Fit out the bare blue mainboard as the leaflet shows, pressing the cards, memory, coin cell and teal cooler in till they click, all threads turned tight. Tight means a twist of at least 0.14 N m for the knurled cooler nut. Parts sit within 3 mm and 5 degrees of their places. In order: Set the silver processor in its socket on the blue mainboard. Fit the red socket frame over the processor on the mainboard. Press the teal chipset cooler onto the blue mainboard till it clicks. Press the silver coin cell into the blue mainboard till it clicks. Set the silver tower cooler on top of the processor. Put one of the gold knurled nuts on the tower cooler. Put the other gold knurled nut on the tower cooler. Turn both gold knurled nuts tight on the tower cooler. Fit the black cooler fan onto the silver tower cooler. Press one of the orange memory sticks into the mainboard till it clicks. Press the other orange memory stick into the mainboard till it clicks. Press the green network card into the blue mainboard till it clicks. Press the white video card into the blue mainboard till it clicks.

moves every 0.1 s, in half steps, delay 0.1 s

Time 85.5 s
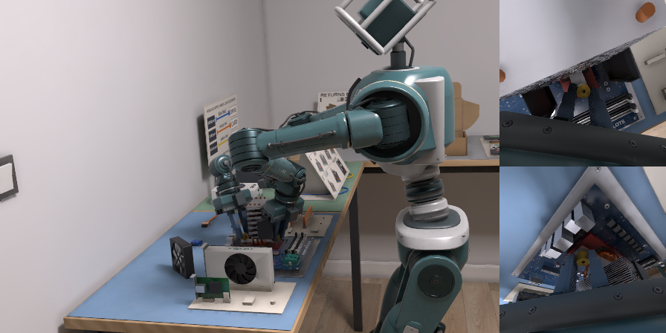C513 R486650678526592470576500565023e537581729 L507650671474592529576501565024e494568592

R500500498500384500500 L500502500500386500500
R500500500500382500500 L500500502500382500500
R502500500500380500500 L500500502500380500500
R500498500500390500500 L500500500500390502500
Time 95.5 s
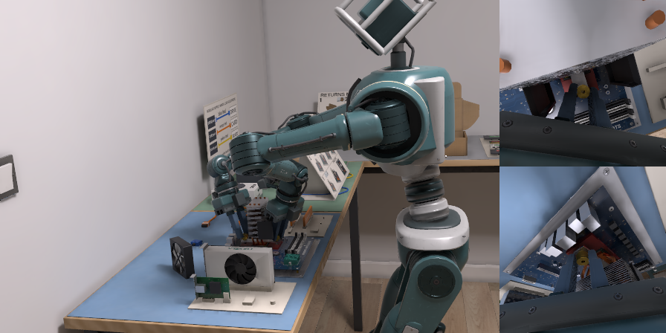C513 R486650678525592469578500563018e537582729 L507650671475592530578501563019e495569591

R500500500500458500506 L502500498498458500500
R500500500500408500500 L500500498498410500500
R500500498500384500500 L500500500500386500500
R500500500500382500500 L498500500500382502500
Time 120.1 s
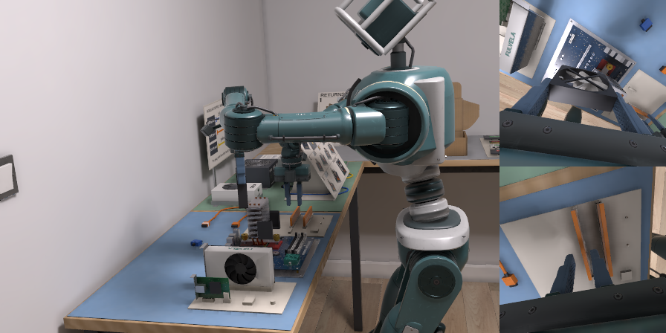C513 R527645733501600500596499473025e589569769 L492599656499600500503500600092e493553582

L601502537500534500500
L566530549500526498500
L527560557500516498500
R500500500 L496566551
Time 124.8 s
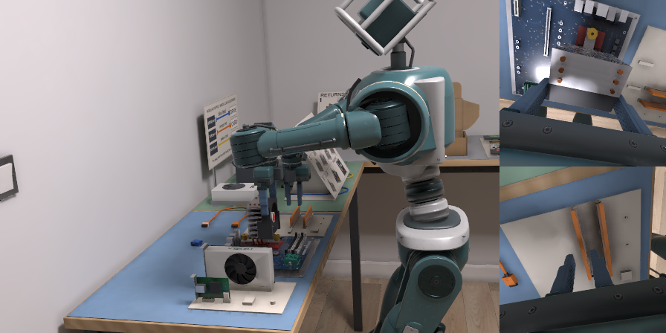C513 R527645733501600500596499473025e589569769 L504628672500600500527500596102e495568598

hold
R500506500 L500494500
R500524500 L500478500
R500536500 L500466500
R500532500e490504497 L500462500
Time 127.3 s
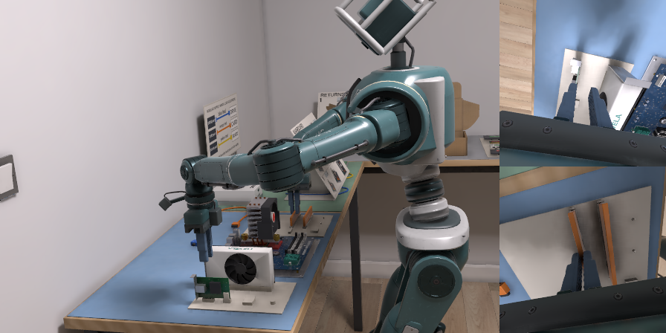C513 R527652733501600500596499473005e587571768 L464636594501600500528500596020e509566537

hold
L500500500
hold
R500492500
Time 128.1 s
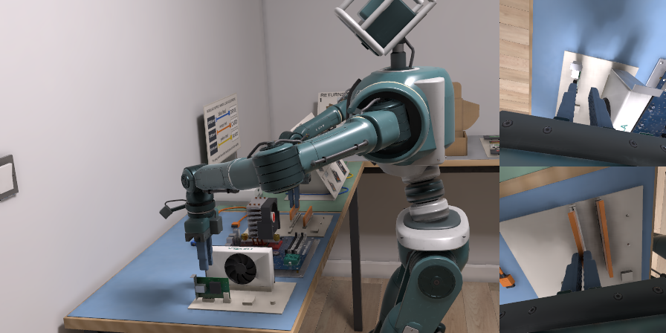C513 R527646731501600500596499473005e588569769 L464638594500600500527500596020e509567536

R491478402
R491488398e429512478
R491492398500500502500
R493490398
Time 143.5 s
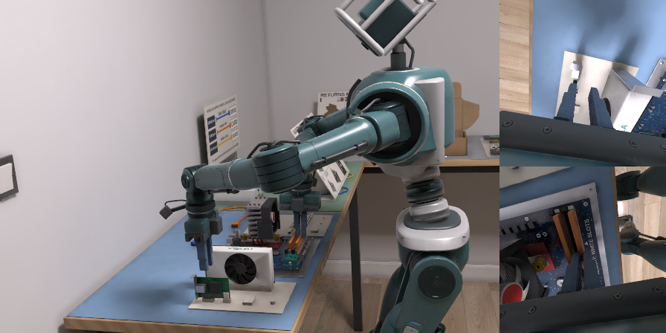C513 R527649666497600500596503473005e546587739 L464638594500600500527500596020e509567536

R500496502502500500500
hold
hold
R500500500500500500500
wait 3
R500500500500500500510
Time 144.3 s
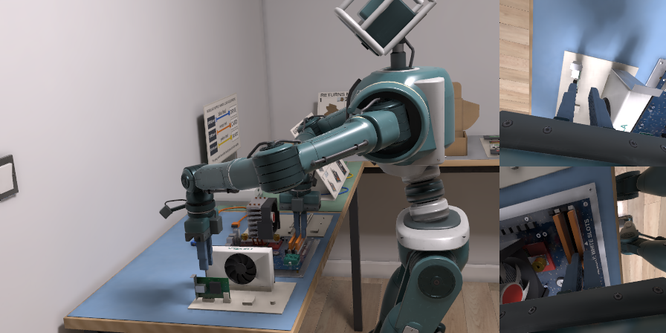C513 R527649666497600500596503473005e546587739 L464638594500600500527500596020e509567536

R500500500500500500504
R500494500 L500504496
R500482500 L499510488502498500500
R501470510 L498518484
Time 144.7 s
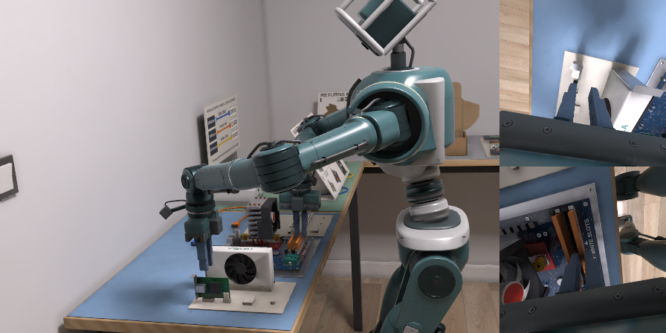C513 R527647667497600500596503473008e545586739 L464639593500600500527500596020e509567536

R500468532 L499528490502498500500
R498468559500500500504 L498534498
R497464581500500498500 L500532502
R496458593500500498506 L500522500500500500480
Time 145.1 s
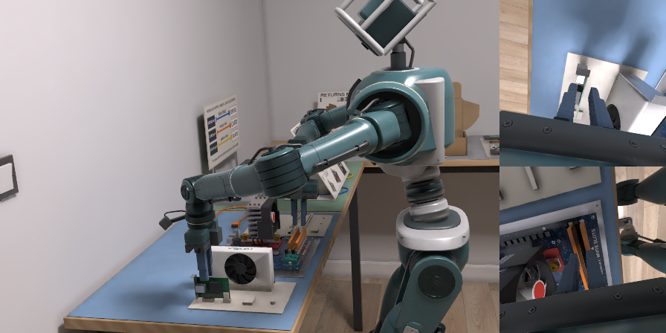C513 R526640678497600500596502473012e552580749 L463645592500600501526499596020e510569536

R497454599500500498500
R497454601500500498506 L500504500
R495454601502500496500
R495454599502500496506
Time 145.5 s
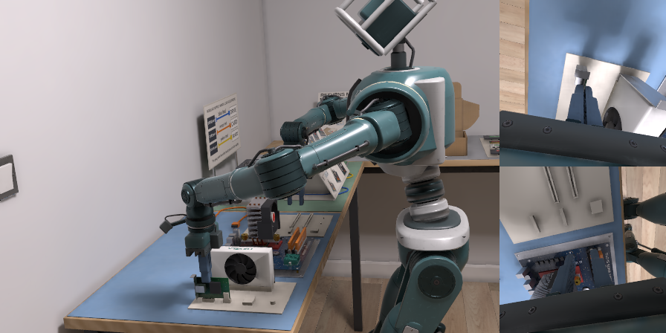C513 R526632696498600499596502473024e563573759 L463646592500600501526499597001e510570536

R497456597
R496460591500500498509
R496466575
R498476551
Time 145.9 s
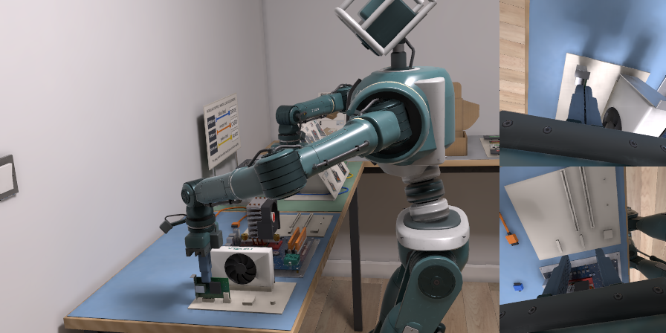C513 R525622717500600499596500473039e581565768 L463646592500600501526499597000e510570536

R499488524
hold
hold
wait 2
R498502498
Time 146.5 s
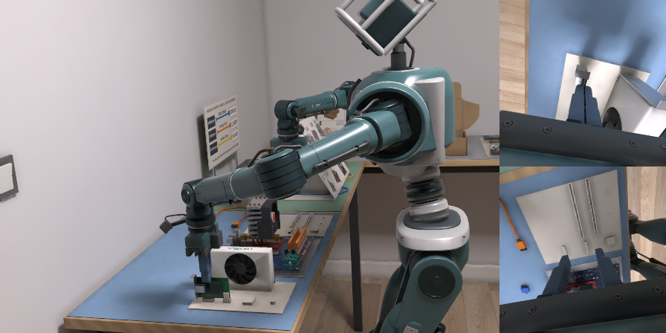C513 R525620720500600499596500473039e583564768 L463646592500600501526499597000e510570536

hold
hold
hold
L500480500
L500452500
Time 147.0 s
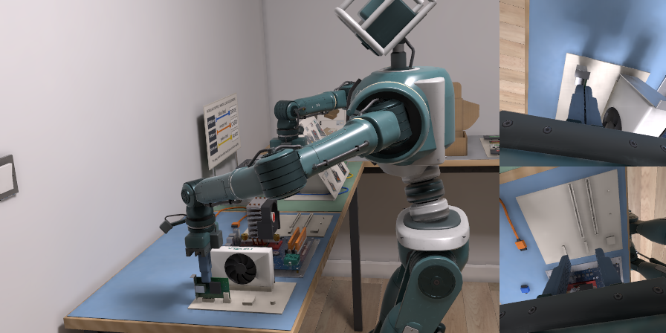C513 R524620720500600500596500473039e582564768 L464645592500600501526499597000e510569536

L498418500
L500398502
L501390508
L504394520
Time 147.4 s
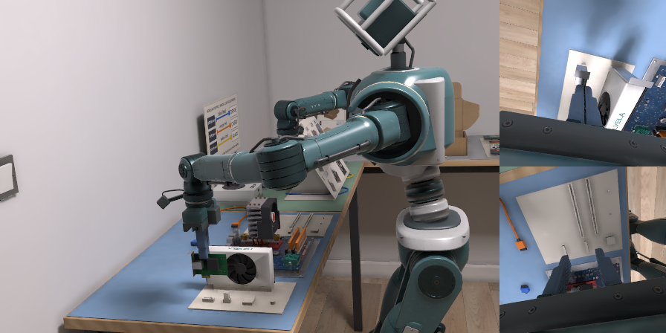C513 R524620720500600500596500473039e582564768 L463628592500600501526499597000e510565534

L510422553
L518454587498502500500e462480553
L520482606e454488572
L520498610e456496577
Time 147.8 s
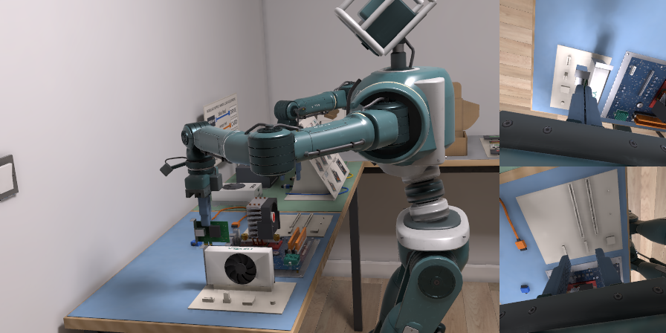C513 R524620720500600500596500473039e582564768 L466613608500600500527500596000e504558543

L521506612
L521508612500500500500
L520518610
L519534600
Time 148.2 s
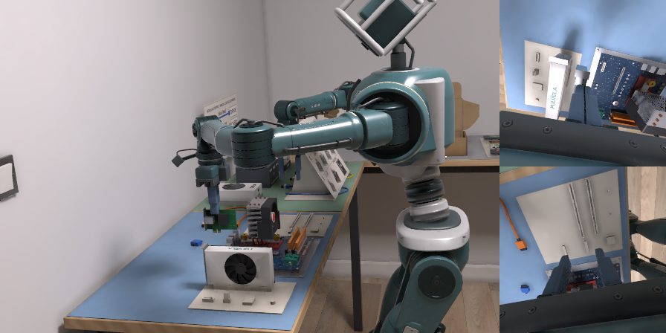C513 R524620720500600500596500473039e582564768 L470615629500600500527500596000e498559557

L514566569500500500500
L508590537
L503590512500500500500
L500570502
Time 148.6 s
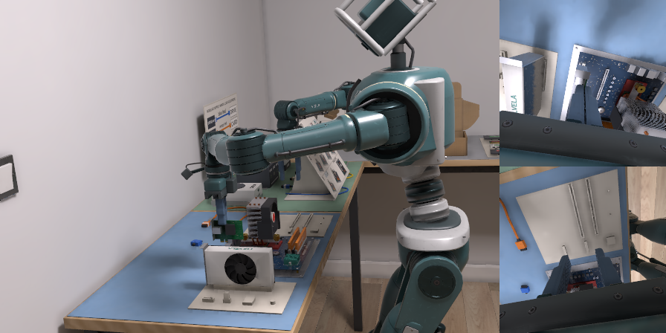C513 R524620720500600500596500473039e582564768 L472632642500600499527501596000e495567571

L500536500
L500512498
hold
hold
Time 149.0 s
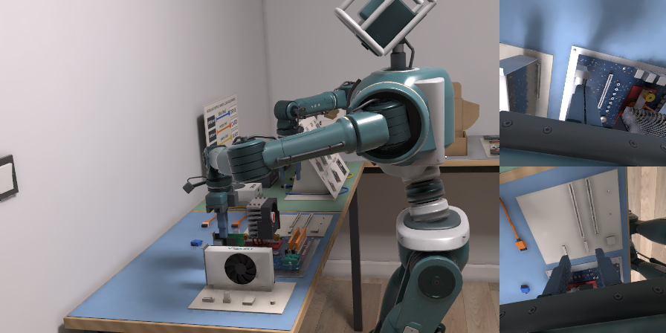C513 R524620720500600500596500473039e582564768 L472636642500600499527501596000e495570571

L500500500
L500504500
L500508500
L500512500
L500512498
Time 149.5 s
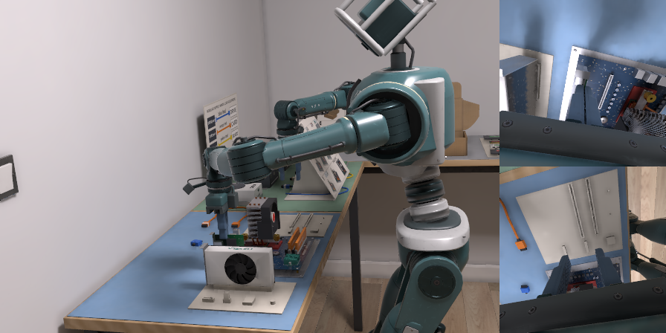C513 R524620720500600500596500473039e582564768 L472637642500600499527501596000e495570572

L500512498
L500510498500500502500
L500510500
L500510500
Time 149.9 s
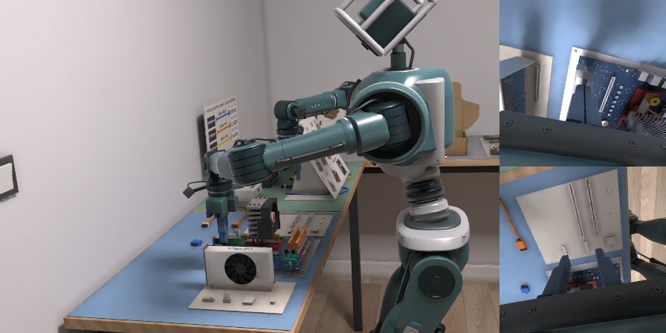C513 R524620720500600500596500473039e582564768 L472640642499600499527501596000e495571571

L500510500
L500510500
L500508500
hold
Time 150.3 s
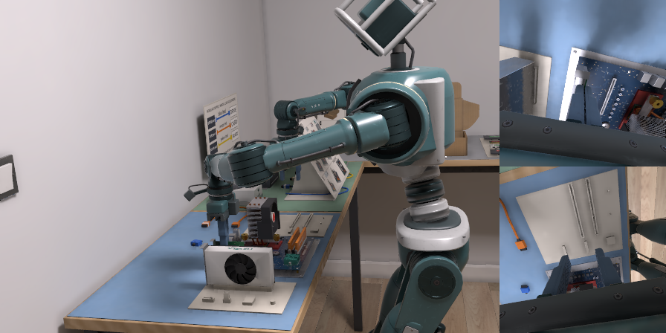C513 R524620720500600500596500473039e582564768 L472642642499600499527501596000e495572572

hold
L500508500
L500514498
L502522498
L502530496
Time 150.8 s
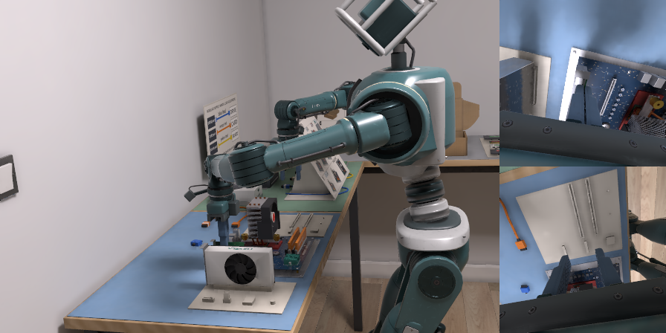C513 R525620720500600500596500473039e582564768 L472642642498600500527501596000e495572572

L502536496
R496502500 L502542496
L502544496
L501548494
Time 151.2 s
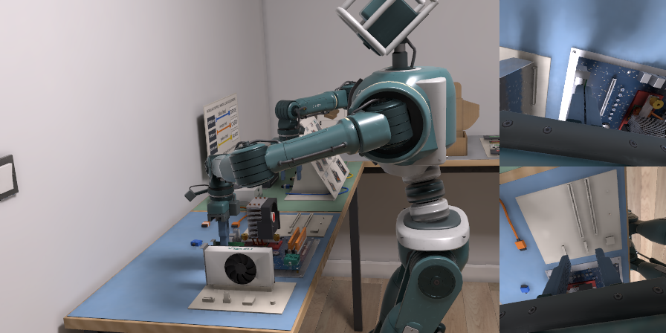C513 R525620720500600500596500473039e582564768 L472642642498600500527501596000e495573572

hold
hold
hold
L502534496
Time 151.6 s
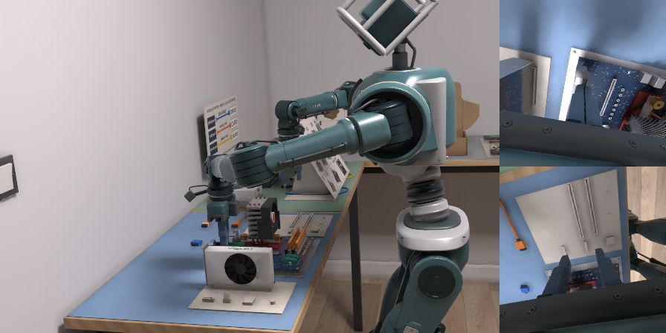C513 R525620720500600500596500473039e582564768 L472642642498600500527501596000e495573572

L502520498
L500508498
L500500500
L500498500
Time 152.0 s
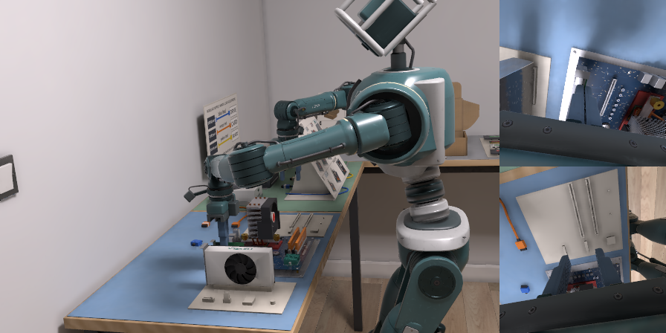C513 R524621720500600500596500473039e582565768 L472642642499600499527501596000e495573572

hold
hold
L500498500500500500514
hold
hold
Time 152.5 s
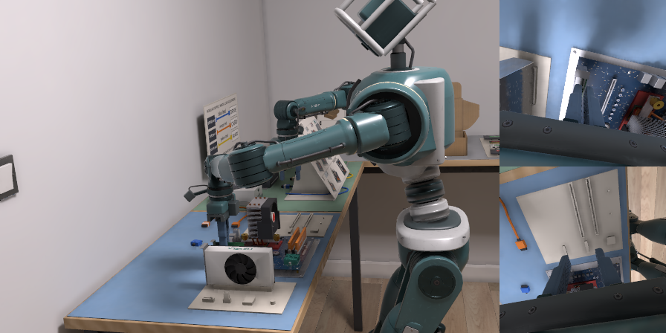C513 R524620720500600500596500473039e582564768 L472642642499600499527501596014e495572572

hold
L500488500
L500468500
L500454486
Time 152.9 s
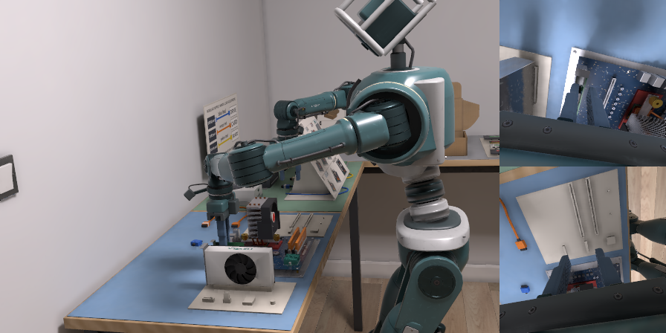C513 R524620720500600500596500473039e582564768 L472639642499600499527501596014e495571571

L505452457
L508460429500500498509
L510472412
L512482406502502498516
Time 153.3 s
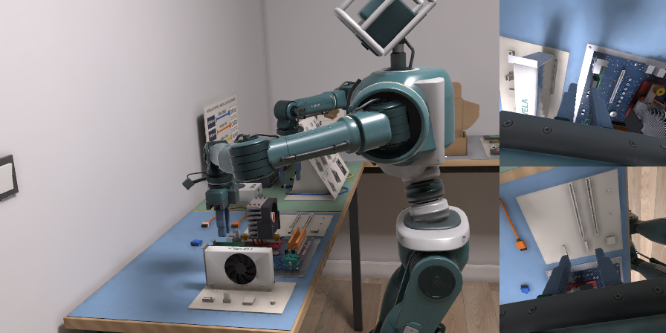C513 R524620720500600499596500473039e582564768 L474631629499600499527501596023e498566558

L512484408
L509486418500500498522
L507490437e528484445
L505494459500500500500
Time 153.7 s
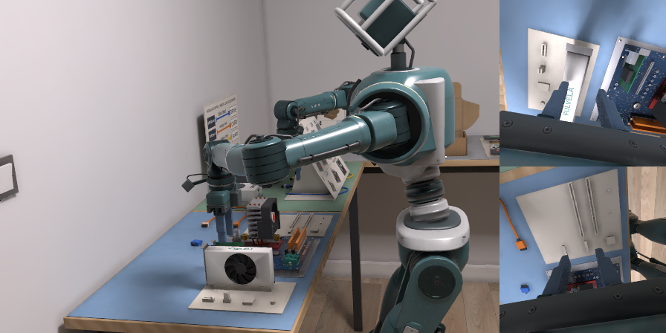C513 R524620720500600500596500473039e582564768 L476627612500600500527500596053e504564543

hold
hold
hold
L500500500
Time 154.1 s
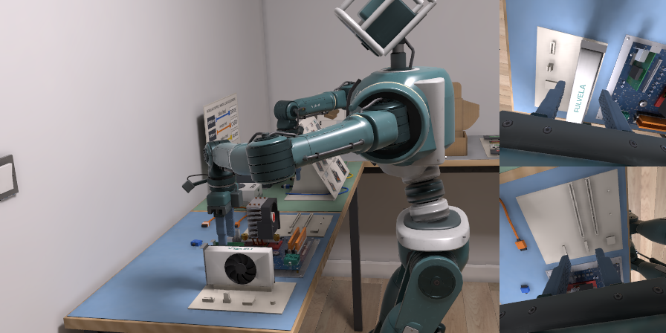C513 R524620720500600500596500473039e582564768 L476627610500600500527500596054e506563541

L502502500
L510508499498498500500
L518516498
L514526498498500498500
L504534500
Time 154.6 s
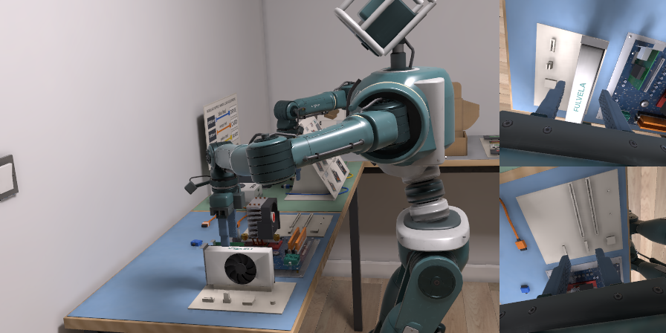C513 R524620720500600500596500473039e582564768 L479629609500600499527501596054e506564541

L500538500
L500538500
L500534500
L500524500
